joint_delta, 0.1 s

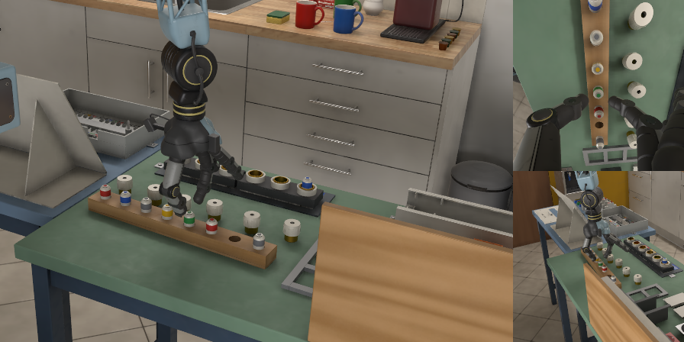R joints 4 57 -4 115 28 7 -31, 615 -67 86, 4 0 -100, 100 -3 4, 34, tips 0 -30 176, 30 124 157, 0 28 178, -30 124 157. Torso joints 785. Camera -410 -792 742, 79 45 -43, 51 -86 5

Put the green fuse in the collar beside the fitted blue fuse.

R506515506493499490499501t500500500i500500501m500501500
